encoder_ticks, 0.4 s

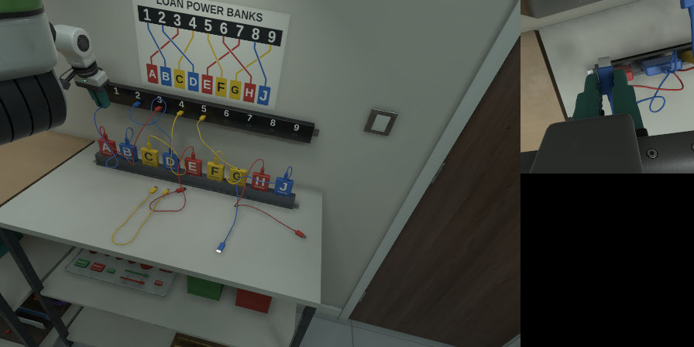R joints -73 79 84 74 -77 -75 2, 873 311 1108, 32 0 -95, -4 -100 -2, 15. Torso joints 580. Base. Camera 53 -379 1549, 81 10 -58, 21 -97 13
1219,2944,2999,2887,1169,1200,2076,15,580,0,0,2048

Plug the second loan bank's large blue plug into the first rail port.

1276,2942,2983,2802,1178,1221,2070,0,581,0,0,2048
